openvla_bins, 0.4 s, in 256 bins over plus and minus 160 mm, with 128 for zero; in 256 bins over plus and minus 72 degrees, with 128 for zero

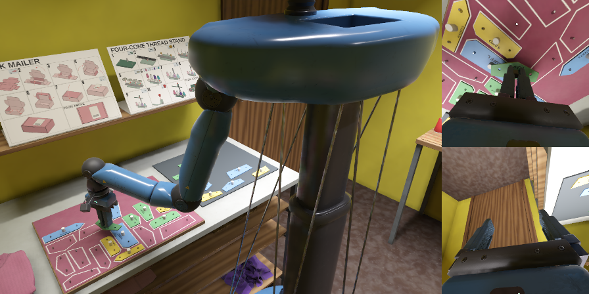R 466 -59 1545, -28 51 82, -86 26 -45, 94. L -409 268 1170, 2 88 47, -93 -16 34, 11. Base. Camera 846, -2 -89 -46

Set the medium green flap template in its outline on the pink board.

128 128 128 128 128 128 255 75 164 63 129 157 143 0 128 128 128
